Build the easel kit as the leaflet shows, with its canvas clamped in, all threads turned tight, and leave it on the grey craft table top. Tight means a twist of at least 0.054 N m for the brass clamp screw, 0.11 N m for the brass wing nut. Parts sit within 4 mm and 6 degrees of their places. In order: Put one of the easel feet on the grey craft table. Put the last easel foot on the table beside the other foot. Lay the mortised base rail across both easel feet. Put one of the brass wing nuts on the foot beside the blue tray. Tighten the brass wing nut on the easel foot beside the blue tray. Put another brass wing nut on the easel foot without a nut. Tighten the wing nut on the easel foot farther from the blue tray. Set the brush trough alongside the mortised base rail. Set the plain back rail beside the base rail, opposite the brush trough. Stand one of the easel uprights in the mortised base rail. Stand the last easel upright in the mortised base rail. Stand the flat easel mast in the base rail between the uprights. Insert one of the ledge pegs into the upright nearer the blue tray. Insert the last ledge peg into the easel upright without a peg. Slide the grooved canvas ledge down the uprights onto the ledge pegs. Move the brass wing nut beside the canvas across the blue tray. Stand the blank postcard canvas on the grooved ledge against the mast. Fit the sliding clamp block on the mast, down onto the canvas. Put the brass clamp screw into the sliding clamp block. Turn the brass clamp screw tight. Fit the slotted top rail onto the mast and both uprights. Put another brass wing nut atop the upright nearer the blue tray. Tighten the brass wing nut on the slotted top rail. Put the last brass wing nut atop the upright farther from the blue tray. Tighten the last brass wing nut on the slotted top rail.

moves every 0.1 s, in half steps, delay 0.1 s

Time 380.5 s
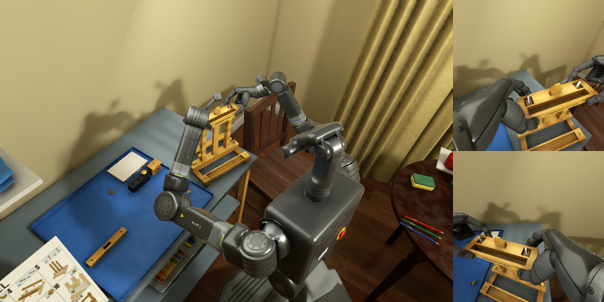C546 R518714520451577459435499576048t516514625i524577626m507576625r490543556l478542551e606737504 L490714496541584535564501423049t515485624i524422625m506422625r490460558l479459551e468722400

R501538498 L499538497
R501540498499502502500 L499542497
R499544497 L499546497r500498499
R500552496 L499552497
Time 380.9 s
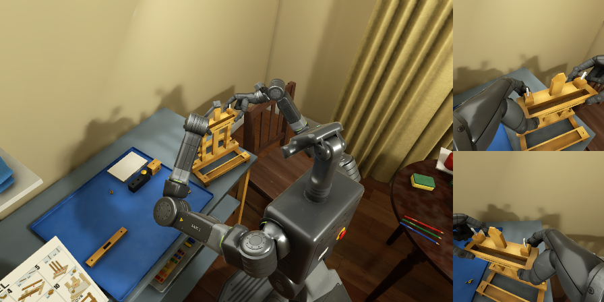C546 R518722520450577459436499577048t516514625i524577626m507576625r490543556l478542551e609742501 L490722496541584535564501423049t515485624i524422625m506422625r490459557l478458551e468726398

R499556497 L500556496499502502500
R499560497 L500560496
R499562497 L499562497
R501564498 L499564497
